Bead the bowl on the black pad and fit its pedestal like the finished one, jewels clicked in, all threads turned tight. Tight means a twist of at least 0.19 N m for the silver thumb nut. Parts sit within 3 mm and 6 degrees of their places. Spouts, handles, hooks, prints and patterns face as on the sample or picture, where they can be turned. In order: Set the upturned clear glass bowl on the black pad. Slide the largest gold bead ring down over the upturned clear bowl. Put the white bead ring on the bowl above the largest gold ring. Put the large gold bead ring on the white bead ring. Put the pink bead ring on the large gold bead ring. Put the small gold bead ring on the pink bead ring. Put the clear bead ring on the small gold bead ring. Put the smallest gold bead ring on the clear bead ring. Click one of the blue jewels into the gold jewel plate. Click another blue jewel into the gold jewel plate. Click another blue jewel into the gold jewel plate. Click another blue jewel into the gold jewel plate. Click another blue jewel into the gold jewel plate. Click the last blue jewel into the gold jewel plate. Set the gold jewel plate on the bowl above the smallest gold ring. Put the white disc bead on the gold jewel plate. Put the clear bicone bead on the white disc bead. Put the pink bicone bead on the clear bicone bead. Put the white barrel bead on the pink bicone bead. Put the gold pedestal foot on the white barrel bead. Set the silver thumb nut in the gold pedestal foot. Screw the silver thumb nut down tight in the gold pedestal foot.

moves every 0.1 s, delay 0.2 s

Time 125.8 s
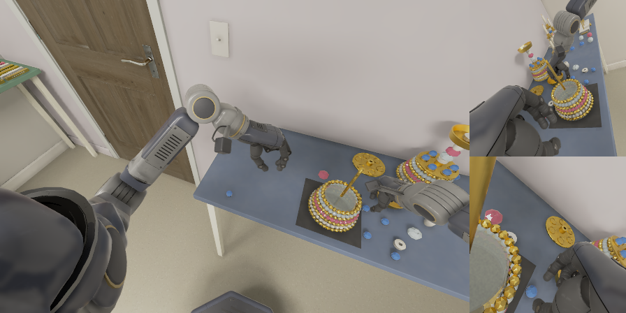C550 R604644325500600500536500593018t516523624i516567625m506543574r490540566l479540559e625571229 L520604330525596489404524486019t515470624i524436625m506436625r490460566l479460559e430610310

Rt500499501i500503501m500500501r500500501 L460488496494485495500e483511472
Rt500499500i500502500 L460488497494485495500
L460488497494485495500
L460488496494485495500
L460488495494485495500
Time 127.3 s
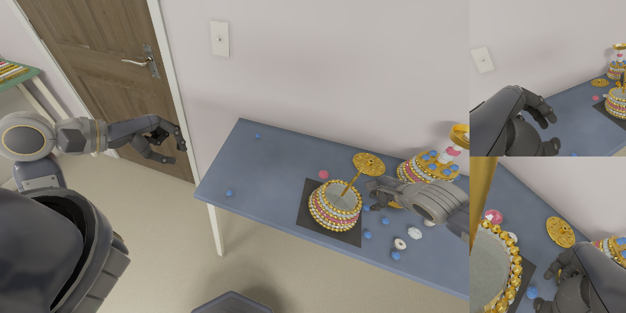C550 R605644325500600500536500593017t515525624i515569625m506543574r490540566l479539560e625571230 L465587326557582496451531419019t515470624i524436625m506436625r490460566l479460559e414622274

R499501499
R500509499
R500517499
R500520499
R500518500e497510504
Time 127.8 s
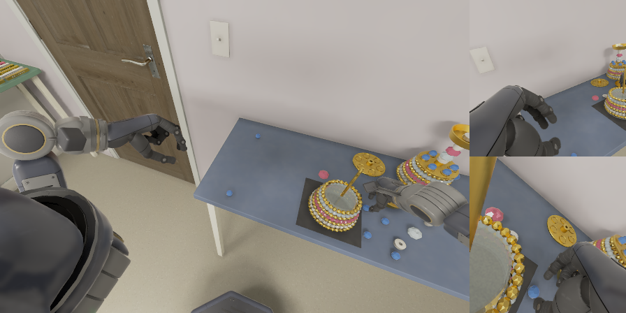C550 R605647325500600500536500593017t515525624i515569625m506543574r490540566l479539560e625572230 L465587326557582496450530419019t515470624i524436625m506436625r490460566l479460559e414622274

R499510500
hold
L499500498
Rt500504500i500496500
Rt500505500
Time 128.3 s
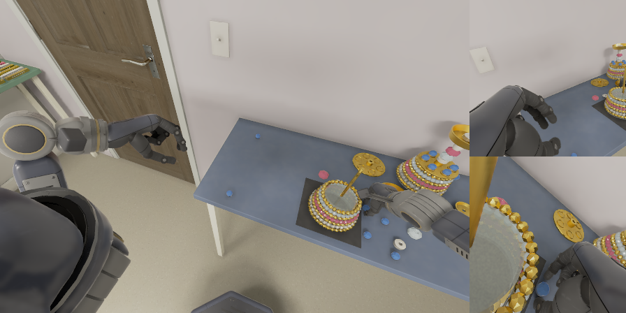C550 R605653325500600500536500593017t515525624i515569625m506543574r490540566l479539560e623577231 L465587326557582496450530419019t515470624i524436625m506436625r490460566l479460559e414622274

R500499499t500505500i500496500
Rt500504500i500495500
Rt500504500
Rt500504500i500495500
Rt500502499i500497499
